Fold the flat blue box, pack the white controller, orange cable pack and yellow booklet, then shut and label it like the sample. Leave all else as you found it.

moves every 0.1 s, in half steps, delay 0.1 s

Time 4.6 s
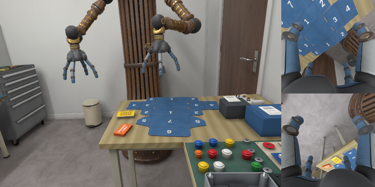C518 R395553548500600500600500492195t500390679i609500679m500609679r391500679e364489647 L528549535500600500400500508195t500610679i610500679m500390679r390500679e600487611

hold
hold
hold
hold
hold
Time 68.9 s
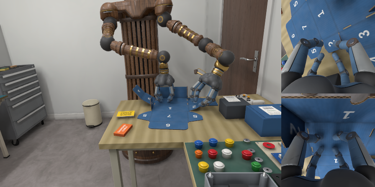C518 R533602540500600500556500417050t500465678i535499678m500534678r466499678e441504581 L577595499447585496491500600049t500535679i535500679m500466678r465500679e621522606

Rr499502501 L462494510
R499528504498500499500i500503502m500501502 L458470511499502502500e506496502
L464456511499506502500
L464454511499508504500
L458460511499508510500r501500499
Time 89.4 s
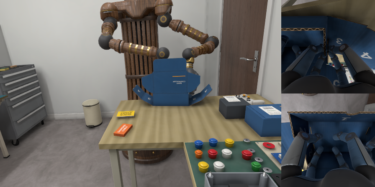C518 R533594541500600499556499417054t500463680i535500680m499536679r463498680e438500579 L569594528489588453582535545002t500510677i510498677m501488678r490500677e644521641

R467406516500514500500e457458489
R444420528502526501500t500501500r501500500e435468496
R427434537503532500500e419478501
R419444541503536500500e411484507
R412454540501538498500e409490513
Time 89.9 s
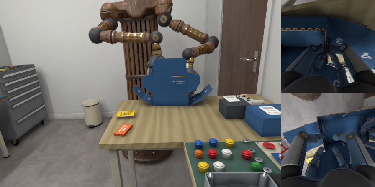C518 R522570546500600499540499408050t500465679i535500679m500535679r465500679e422489577 L569594528489588453582535545002t500510677i510498677m501488678r490500677e644521641

R407466536502536494500e398500522
R403484532504534490500e386518536
R398508522503530481500e372538555 Lt501477484i464507472r532496476
R396526515501526474500e363538572
R399536512502524473500e367542585
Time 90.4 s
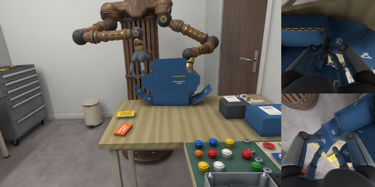C518 R496564554509600498508497400050t500465679i535500679m500535679r465500679e390491585 L569594528489588453582535545002t500510677i510498677m501488678r490500677e644521641

R402538512501522472500e379554599
R403538511500522473500e390562611
R409534510500520476500e407560613
R426528509500516479500e433548598
R447522506500512484500
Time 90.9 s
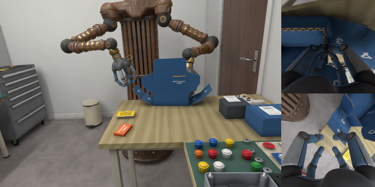C518 R470573557534594494486498401050t500465679i535500679m500535679r465500679e357506613 L569594528489588453582535545002t500510677i510498677m501488678r490500677e644521641

R473512503
R494504500500502500500
Lt501477483i464508471m499537470r532495476
Lt501477483
Rt500486500i507500499m500493501r507500501 Lt501477483
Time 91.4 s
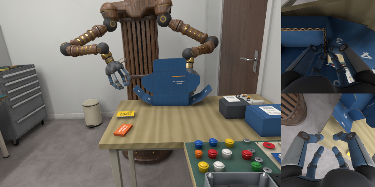C518 R464576557540591492480500402050t500465679i535500679m500535679r465500679e351510623 L569594528489588453582535545002t500510677i510498677m501488678r490500677e644521641

Rt500483501m500490498 Lt501477484
Rt500482501i508500499m500485493r507500500 Lt501477484
Rt500480501i510500501m500485493r508500499 Lt501477484
Rt500480500i511500501m500486492 Lt501477484
Rt500483499m500486492 Lt501477484i464509471r531495477
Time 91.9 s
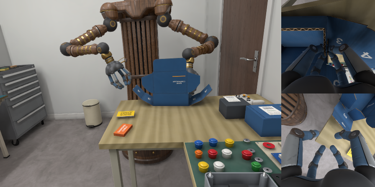C518 R463576557540591492480500402058t500442680i544500678m500520674r474500680e351510623 L569594528489588453582535545002t500510677i510498677m501488678r490500677e644521641

Rm500487491 Lt501477484
Rm500487490 Lt501477484
Rm500488490 Lt501477484
Rm500488490 Lt501477484
Rm500489489 Lt502477484r531494477
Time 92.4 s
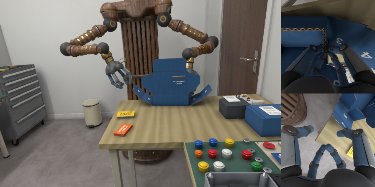C518 R463576557540591492480500402054t500426679i552500679m500500660r478500679e351510623 L569594528489588453582535545002t500510677i510498677m501489678r490500677e644521641

Rm500490489 Lt502477484
Rm500490488 Lt502477484
R502506501m500491488 Lt502477484
R507528498500500497500m500492488 Lt502477484
R517550493498500493500m500492487 Lt502477484
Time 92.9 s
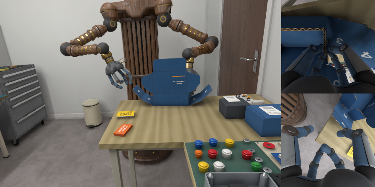C518 R464577557540591492480500402038t500426679i552500679m500483642r478500679e351510623 L569594528489588453582535545002t500510677i510498677m501488678r490500677e644521641

R526558491497500492500m500493487e519544509 Lt502477484
R535556493494502489500m500494488e519546511 Lt502477484
R545538497490504484500m500497490e518552521 Lt502477484i464510470
R550520501487506481500m500499492e516554530 Lt502477484
R550508501485508484500i502499501m500500494 Lt502477484
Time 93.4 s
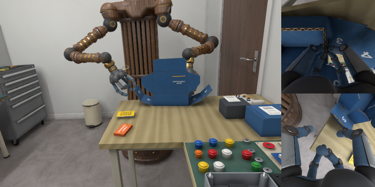C518 R472590555549586488479498402028t500426679i551501679m500474623r478500679e355523627 L569594528489588453582535545002t500510677i510498677m501489677r490500677e644521641

R550500504484510488500i502498501m500500494 Lt502477484
R549492508482512490500i502498501m500501495 Lt502477484
R549488508481514491500i501499500m500501496 Lt502477484r531493477
R549488508481514494500i500500499 Lt502477484m499538470
R553490509481514497500i499500499m500500499 Lt502477484
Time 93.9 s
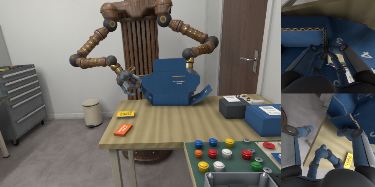C518 R486589555557577470468486406029t500426679i553499680m500474614r478500679e361537636 L569594528489588453582535545002t500510677i510498677m501489677r490500677e644521641

R557494510482516500500i498501499e554560526 Lt502477484
R560498510485518502500e567562521 Lt502477484
R564500506490520502500i499501500e579562510 Lt502477484
R567498500497520503500i502500501 Lt502477484
R566488497502516507500i504498502 Lt502477484
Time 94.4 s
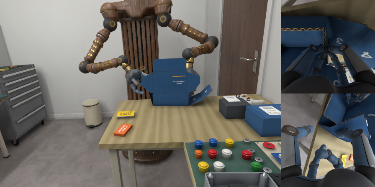C518 R502588557551571451454474415029t500426679i550501678m500474613r478500679e376553642 L569594528489588453582535545002t500510677i510498677m501489678r490500677e644521641

R559482490506512511500i509495503 Lt502477484
R548486476509506514500i515493503e568494429 Lt502477484i464511470
R533492465508500515500i516493503e549476423 Lt502477484r531492477
R522500463508498515500i516494503e536470428 Lt502477484
R514504469508498515500i513498502e531468434 Lt502477484
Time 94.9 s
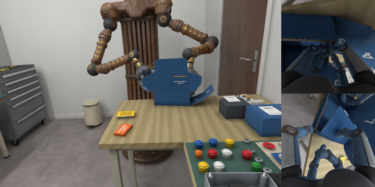C518 R515584552540577451450474418030t500425679i551497678m500474613r478500679e395556630 L570593528489587453582535546002t500510677i510498677m500489677r489501677e644521641

R510504482510498519500t500503499i507503502e531466437 Lt500476483i465502472m500536472r535499473
R508506491511498521500t500505499i498509502e536464438
R507508492511500523500t500508499i492511501
R504510493511502523500t500508500i489510500
R504510493510504522500
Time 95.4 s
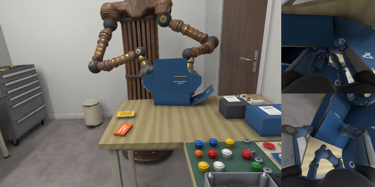C518 R518586548527587460456474414029t500425678i560503681m500474613r478500679e404547614 L570594528489587453582535546002t500510677i510497677m499489678r489501677e644521641

R504508495510504522500t500496501i493490497
R503506497511506523500t500492502i495489498
R501504498508506521500t500490501i496489497
R502500501505504512500i496489497
R497496503499498502500t500500499i497492498
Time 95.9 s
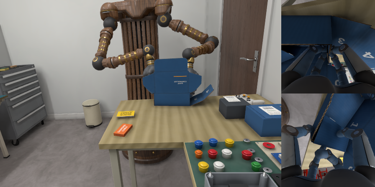C518 R519588547508594468457474413034t500421680i552499678m500474613r478500679e416540603 L570594528489588453582535546002t500510677i510497677m499489678r489501677e644521641

R490494505492492488500t500507499i498497500e464512519
R486490507486490477500t500513498i500506503e440524538
R486484504482488471500t500516498i500511503
R486484504482486469500t500515498i501511502
R486484504481486467500t500509500i502511501
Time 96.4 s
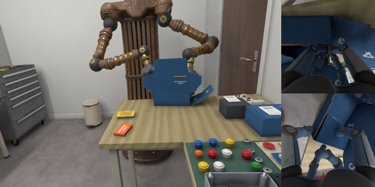C518 R517586548522589461460472413025t500429678i551498679m500474613r478500679e406545610 L570594528489588453582535546002t500510677i510497677m499489678r489501677e644521641

R488484505481488470500t500499502i502507500e441532571 Li465504472m501536471r535497473
R490486505486490477500t500489503i501499499e455520554
R493492502490492484500t500480502i500493499
R496496502494496492500t500478500i499493499
Rt500491499
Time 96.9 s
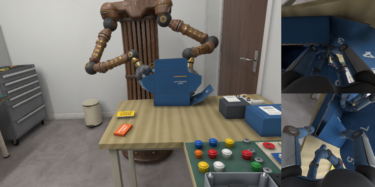C518 R516582548547575453462469413031t500424680i553505679m500474613r478500679e392553627 L570594528489588453582535546002t500510677i510497677m499489678r489501677e644521641

Rt500505499i500498500
Rt500511499
Rt500518499
Rt500520498
Rt500519497
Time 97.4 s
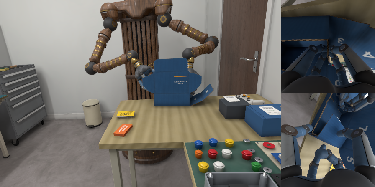C518 R516582548548574452462468413031t500424679i552500679m500474613r478500679e391553628 L570594528489588453582535546002t500510677i510497677m499489678r489501677e644521641

Rt500510498
Rt500497501 Li465505472m502537471r534496473
Rt500488502i497500500r503500500
Rt500482500i493500502r505500500
Rt500481498
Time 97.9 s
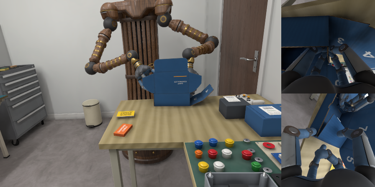C518 R515582548548574452462468413021t500433678i552500679m500474613r478500679e391553628 L570594528489588453582535546002t500510677i510497677m499489678r489501677e644521641

Rt500493498i493500502
Rt500506500i493500502
Rt500511500i493500501
Rt500518500i493500501
Rt500521499i493500501
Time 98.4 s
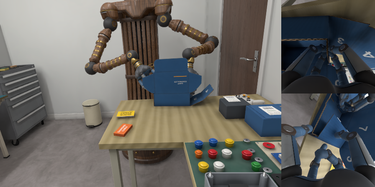C518 R516582548548574452462468413031t500424677i541500682m500474613r483500679e391553628 L570594528489588453582535546002t500510677i510497677m499489678r489501677e644521641

Rt500519499i493500501
Rt500509499i491500499 Lt500477484i465506472r534495473
Rt500494501i489500498
Rt500480501i488499497
Rt500475500i488498496
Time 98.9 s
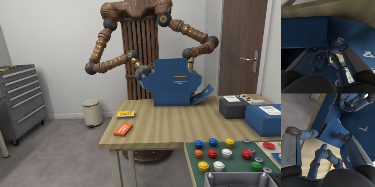C518 R515581548548574452462468413013t500442677i531501683m500474613r483500679e391553628 L570594528489588453582535546002t500510677i510498677m499489678r489501677e644521641

Rt500479498i487498495
Rt500499499i486497494
Rt500510500i487497494
Rt500515501i488497495
Rt500519500i489497496
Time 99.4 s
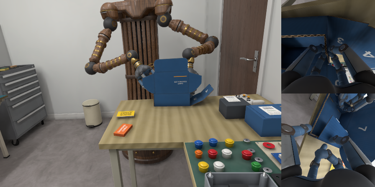C518 R516581548548574452462468413033t500422676i517500678m500474613r483500679e391553628 L570594528489588453582535546002t500510677i510498677m499489678r489501677e644521641

Rt500519500i492497498
Rt500514499i496497499
Rt500503500i499497499
Rt500488500i503498500 Li465507472r534494473
R500504500503500503500t500479499i506498500
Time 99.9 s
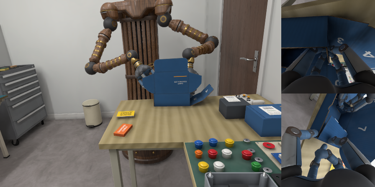C518 R516581548548573452462468413012t500442677i514500678m500474613r483500679e391553628 L570594528489588453582535546002t500510677i510498677m499489678r489501677e644521641

R503504497506498508500t500487500i503501501
R505504494509498514500t500497500i504501502
R508504491513500519500t500504500i504501503
R511504491514500520500t500507500
R509504489514500520500t500509500i500499502
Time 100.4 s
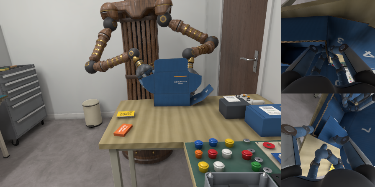C518 R516582547541580457465471411028t500426677i519501679m500474613r483500679e395549620 L570594528489588453582534546002t500510677i510498677m499489678r489501677e644521641

R507506492515502519500t500509501i497498501
R505506494515504519500i495497499e539464446
R505508497514506520500t500501500i494497497e541466450 Li465508472m503537470r534493473
R504510498514508520500t500495500i494498496e545470457
R504512498515508519500e546472463 L497512503
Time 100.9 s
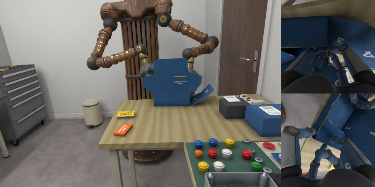C518 R518583546525591468468477408020t500435678i517500680m500474613r483500679e405539605 L570594528489588453582535546002t500510677i510498677m500489677r489501677e644521641

R503514497517506517500t500494499i502501500e546474466 L496510502504500498500
R501516498517506517500t500494499i505501501e546476469 L497508500506500500500
R501518498517506517500t500495498i507502502e548476470 L498506499506502500500
R503518497517504517500t500499499i505502502r502500499 L498504499506502500500
R503516497517504517500t500504500i501501501 L498500499506500500500
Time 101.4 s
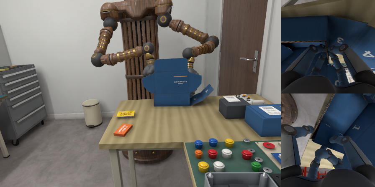C518 R518587545508598482465486407030t500425676i520500679m500474613r482500679e417533597 L570593528490589455582533547002t500510677i510498677m500489677r490501677e644520639

R501514498517504517500t500509501i495500500 L497498497504500498500
R500512500517504517500 L497498497504502498500
R500512500514504517500t500503501i494498498r500499500 L498498499504502498500
R500514500512504516500t500504501i490496496r501498500
R498512499511502512500t500505500i487495493
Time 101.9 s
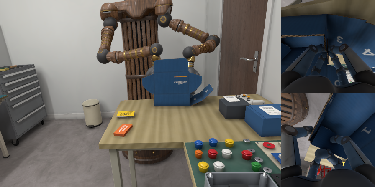C518 R519590545492600497464494407027t500428677i522502681m500474613r482501679e430527591 L570593527490590459582531547002t500510677i510498677m500489677r490501677e644518636

Rt500507499i485495492r504498498
Rt500508499i485495492r506498497
R495504503499502502500t500509498r508498496
hold
L499500502
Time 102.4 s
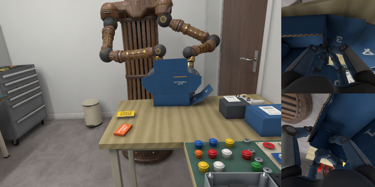C518 R519591545487599502464497407025t500429677i517498679m500474613r481500680e435525590 L570593527490591459583531547002t500510677i510498677m500489677r490501677e644518636

hold
Rt500505503i487502494r512499495
Rt500508505i485502492r515499492 Lr534492473
Rt500507505
Rt500512503
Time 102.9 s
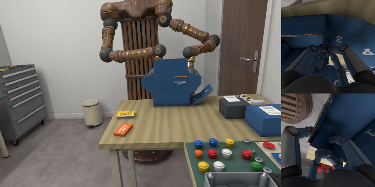C518 R519591545486599502463497407024t500431681i517499679m500474613r482502679e435525590 L570593527490591459583531547002t500510677i510498677m500489677r490501677e644518635

Rt500514499r514497492
Rt500511496
Rt500501496
hold
hold
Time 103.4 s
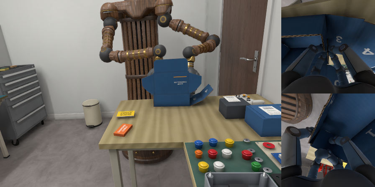C518 R518591545486599502463497407023t500432680i517500679m500474613r483504679e435525590 L570593527490591459583531547002t500510677i510498677m500489677r490501677e644518636

Rt500502499
R500500503t500504498
Rt500507498
Rt500509498
R500500503500504500500t500511498
R499500504499510502500t500512498
R498500506497518500500
R498500506496528502500e506502502
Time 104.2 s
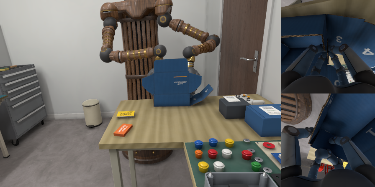C518 R519592545486599501459495409021t500433678i517501679m500474613r483505678e435525590 L570593527490591459583531548002t500510677i510498677m500489677r490501677e644518636

R496500507495536503500t500499502
R498498509495538503500t500498503r511493494
R498498509495538503500t500499503i486501492r509493495
R498498509495536503500t500504501i487504493
R495500509495534503500t500511499i487506493r508493496
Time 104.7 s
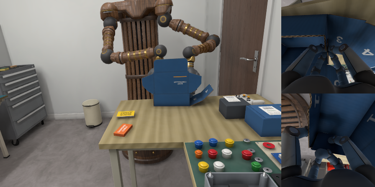C518 R518592547484599502434491426028t500427681i516497678m500474613r486505677e436528592 L570593527490591459583531547002t500510677i510498677m500489678r490501677e644518636

R496500507495532503500t500512498r506493497
R496502507496530505500e511502502
R496504507497526503500
R497506503496520502500 Li464508471m501537470r533492474
hold
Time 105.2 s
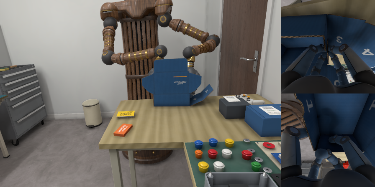C518 R518592549483598502419487443023t500432680i519498680m500474613r487505676e437530594 L570593527490590459583531547002t500510677i510498677m500489678r490501677e644518635

R497504500499510502500
hold
R497504497
Rt500510498i487502494r514494491
Rt500515497i485502492r514493491
Rt500520495r513492492
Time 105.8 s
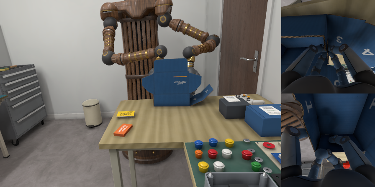C518 R518592550483598502418487444022t500433679i518497680m500474613r488506676e437531594 L570593527490590459583531547002t500510677i510498677m500489678r490501677e644518635

Rt500523495i487505493r510489494
Rt500523495i489505494r508487496
Rt500522496i491505495r506484497
Rt500518497r505483497
hold
